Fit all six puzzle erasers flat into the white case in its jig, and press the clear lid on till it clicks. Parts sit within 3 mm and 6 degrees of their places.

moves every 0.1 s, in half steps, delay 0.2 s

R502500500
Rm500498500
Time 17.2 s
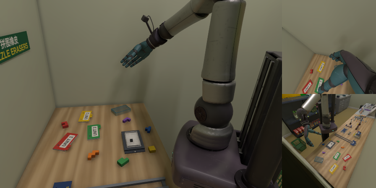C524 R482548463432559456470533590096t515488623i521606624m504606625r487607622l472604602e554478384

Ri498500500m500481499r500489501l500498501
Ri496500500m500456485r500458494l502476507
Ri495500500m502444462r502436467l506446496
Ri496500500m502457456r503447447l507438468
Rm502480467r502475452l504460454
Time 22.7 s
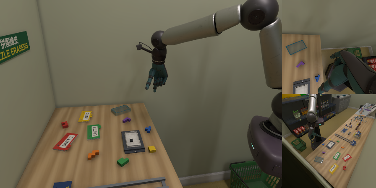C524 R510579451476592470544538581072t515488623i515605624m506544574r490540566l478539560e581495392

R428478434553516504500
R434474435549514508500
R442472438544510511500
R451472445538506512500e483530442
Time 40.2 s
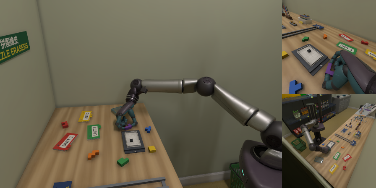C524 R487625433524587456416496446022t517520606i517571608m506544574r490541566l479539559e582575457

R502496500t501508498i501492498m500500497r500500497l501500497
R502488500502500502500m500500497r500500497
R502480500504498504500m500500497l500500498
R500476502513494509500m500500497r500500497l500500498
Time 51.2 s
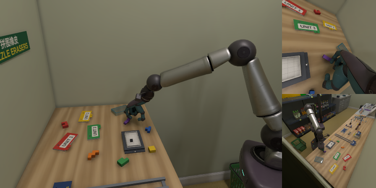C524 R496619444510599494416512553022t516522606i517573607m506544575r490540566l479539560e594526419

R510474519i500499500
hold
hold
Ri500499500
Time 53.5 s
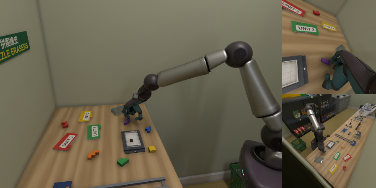C524 R493619445510599494416512553021t516522606i517572607m506544575r490540566l479539560e592527420

R517496492
R514488500
R516476512
R512472521
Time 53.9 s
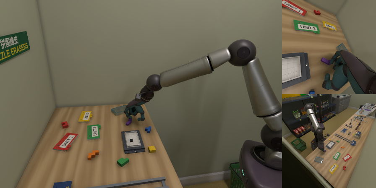C524 R495619444510599494416512553021t516522606i517572608m506544575r490540566l479539560e594525419

hold
Ri500499499
hold
hold
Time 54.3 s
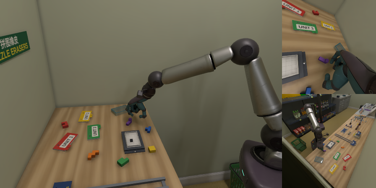C524 R497616446510599494416512553021t516522606i517573608m506544575r490540566l479539560e596525419

R502492500500504500500t501505500i501495500
R502488500500510502500
R500486500500522504500
R498488502499532506500i500497500
R496492502495540511500t500501500e493496479
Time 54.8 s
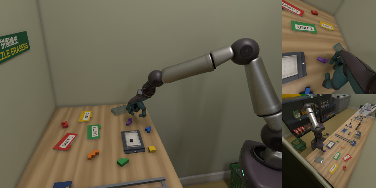C524 R497614446510599493417512555015t517526606i518568607m506544575r490540566l479539560e596524418

R496492504492544515500t500502500
R498494504488544520500t500500499i500498499m500500499r500500499
R500496504487542524500t500501500i500500501m500500499r500501500
R500498502485540528500t500501499i500498499r500500499
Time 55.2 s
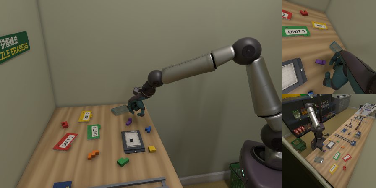C524 R496613447502599489431509572012t517528606i517566607m506544574r490540566l479539560e595523414

R502500504485540530500t501504499i501496499m500500497r500500497l500500498
R502498504487540530500t500500501i500501500m500500501r500499500l500499500
R502500502491542527500t500499501i500502501r500500501
R500500500495544523500m500500502l500500501
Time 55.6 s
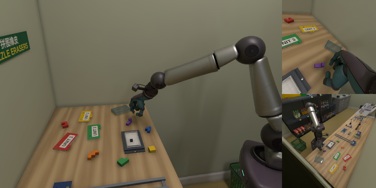C524 R495613447484597483448506585008t518530605i518563607m506543572r490540564l479539559e596521410

R498500498500548516500
R494500499505548505500
R492500497507550495500
R492500499508548485500
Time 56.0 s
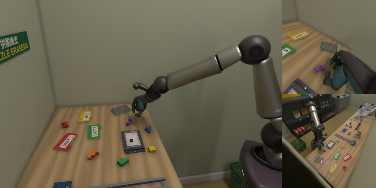C524 R494613447468594486470504595011t517528606i518566608m506543574r490540566l478539559e593521402

R492500499507546477500
R492502501507542471500
R490502499504538467500
R490502501502536464500
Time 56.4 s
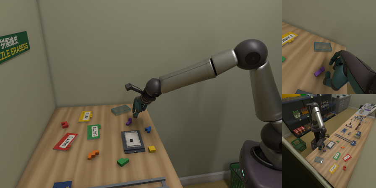C524 R493614447474596498496501600011t517528606i518566608m506543574r490540566l478539559e585526397

R490502499500534462500
R490504501498534462500
R490506501496534462500
R490508503494536462500
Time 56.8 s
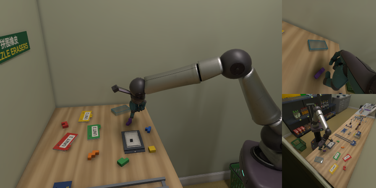C524 R491614448494600503516498599011t517528606i518566608m506543574r490540566l478539559e572536397

R492512503494534464500
R494514503493532473500
R496518500496526480500
R500528500497518488500
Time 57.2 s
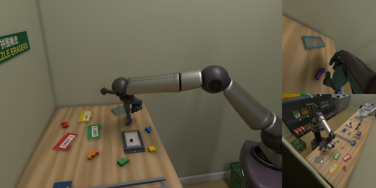C524 R490616448514599499535496594011t517528606i518566608m506543574r490540566l478539559e559553400

R502538502
R504532502
hold
hold
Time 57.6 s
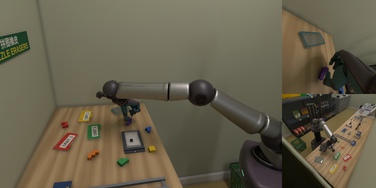C524 R490621448521598496543495590011t517528606i518566608m506543574r490540566l478539559e555561402

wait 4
R502498502
R502498504
hold
hold
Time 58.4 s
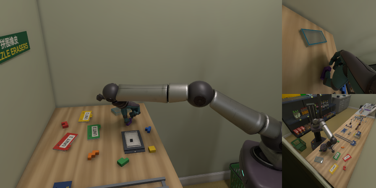C524 R490622448521598495544495590011t517528606i518566608m506543574r490540566l478539559e555562402

hold
hold
Rt500505500i500495500
hold
Ri500495500
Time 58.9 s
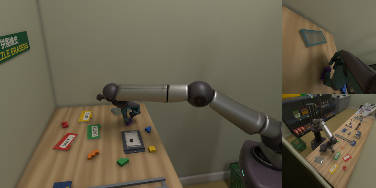C524 R490622448521598495544495590010t517529606i518565608m506543574r490540566l478539559e555562402

Ri501495500
Rt500501500i501495500
Rt500497500i501495500
Rt500498499i500499499
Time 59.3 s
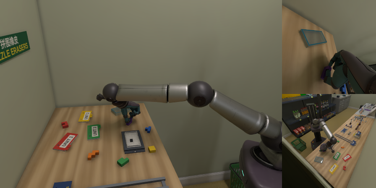C524 R490622448521598495544495590003t517533607i518559608m506543574r490540566l478539559e555562402

Rt501502498i500498498m500500499r500500499l501500499
Rt501506497i501495496m500500497r500500497l501500497
Rt501508497i501493496
R504496502i501493497m500500497r500500497
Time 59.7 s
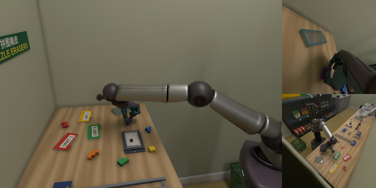C524 R490622448521598495544495590002t518533605i519557607m506543573r490540565l479539558e555562402

R504492502502500504500t500507498i501492497m500500497r500500497l501500497
R504488502505500511500m500500497
R502488502511498521500m500500497r500500497
R502490504513496529500m500500497r500500497l500500498
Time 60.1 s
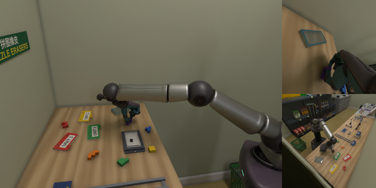C524 R490621448519598497544495590001t518534606i518557608m506544569r490540561l479539555e556560402

R502492504516496536500e544422479
R504494504519496540500t500507496m500500497r500501497l500501498e548424476
R504496502519496542500
R504498502519496542500
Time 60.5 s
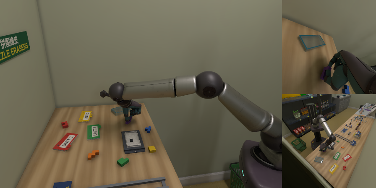C524 R489620449502600505543495590001t518534606i518557608m507544566r491540558l479539553e562548398

R502498502519496542500i502492495m500501498r499501499l500501499
R502500504519496544500
R504502504519496544500
R504504504519496544500m500501499r500502499l500501499
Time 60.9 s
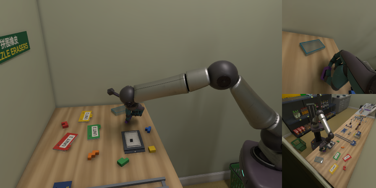C524 R488620450478596516542495591002t517534606i519557608m507544563r490541557l479541551e569539393

R502506504519496542500
R502508504517496542500
R503510506517496540500
R502510504514496537500
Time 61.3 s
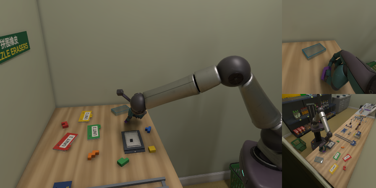C524 R487621451455586525541495591002t517534606i519557608m506545562r490543556l478542551e573535386

R502510504511496529500
R502510502507498521500
hold
hold
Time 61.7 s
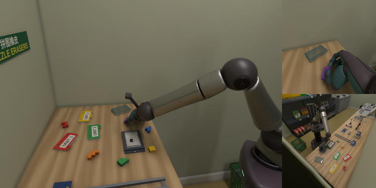C524 R487622451440575529540496592002t517534606i519557608m506545562r490543556l478542551e573535379

hold
hold
hold
Rt500503499i500496498
Rt499500500i500499500
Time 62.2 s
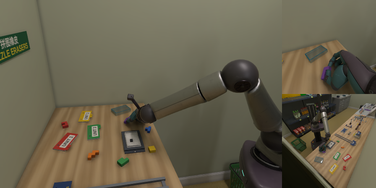C524 R487623451439573529540497592002t517534606i519557608m506545562r490543556l478542551e573536378

Rt500498500i500502500
Rt500495502i500504500
Rt499489500i499512499m500499503r500499502l500499501
Rt498483502i497521499m500499506r500497503l500498505
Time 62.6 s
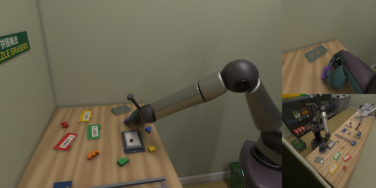C524 R487623451439573529540497592004t517533606i519559609m506545562r490543556l478542551e573536378

Rt498487500i497517499r500498506l500499504
Rt499492500m500500506r500499504l501498504
Rm500500506r500500503l501499504
Rt501499500r500500502l501499504
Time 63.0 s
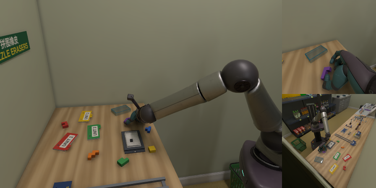C524 R487623451439573529540497592029t515517608i516578608m506544568r490540560l478540555e573536378

Rm500499503r500500502
Rr500500502l500500502
R502488502m500500501r500500502
R502470502r500500502e513484511
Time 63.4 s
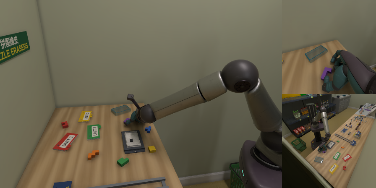C524 R487623451439573529540497592031t516516607i516579607m506544573r490540563l479539559e573536378

R502460500500498496500r500500502e518478518
R502460498497496490500
R499470494494494481500
R499476492489492471500
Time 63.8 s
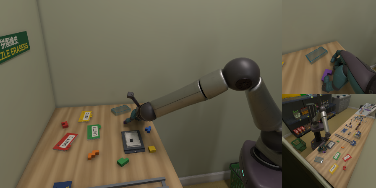C524 R487619451439574529540496592031t516515608i516579607m506544574r490540566l479539559e575533380

R497484490488490465500
R497490488488488463500
R499500490488490467500
R499510492491492475500
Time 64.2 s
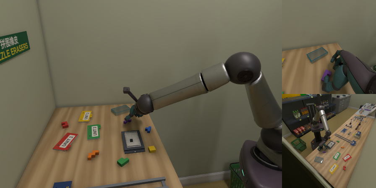C524 R486616450450584523535495594031t516515608i516579607m506544574r490540566l479539559e577531386

R500514496494494485500
hold
hold
R504500502500500498500
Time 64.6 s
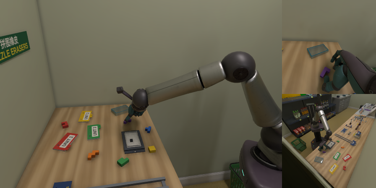C524 R486617448462591517530495595031t516515608i516579607m506544574r490540566l479539559e575532389

hold
hold
hold
R494502503500510502500
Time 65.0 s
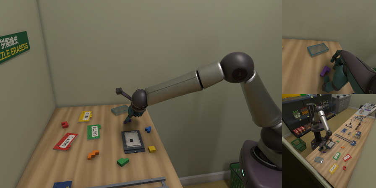C524 R487618448463591516530495595031t516515608i516579607m506544574r490540566l479539559e575532389

R488506503500520502500
R482512504500528502500
R482514504500530500500
R488520503500522500500
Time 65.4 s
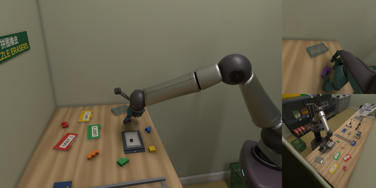C524 R485619448464591519537495593031t516515608i516579607m506544574r490540566l479539559e572535389

R494526503
R500526502
R502522502
R502514502
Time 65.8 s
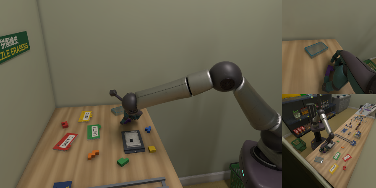C524 R483623449466591523546495589031t516515608i516579607m506544574r490540566l479539559e567540389

hold
hold
hold
hold
